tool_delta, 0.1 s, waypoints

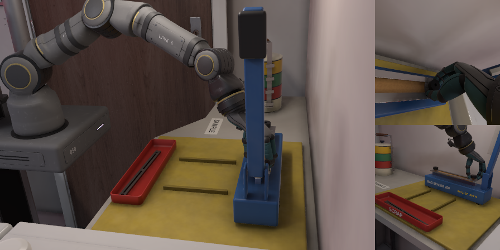R 115 378 680, -1 100 1, 62 2 -78, 24, tips 14 21 104, 18 58 105, 3 57 105. Base. Camera 491, -3 39 92, 100 7 0

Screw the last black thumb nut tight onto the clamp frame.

R502500497499498383503t498501500i500503500m500502500 B500500501
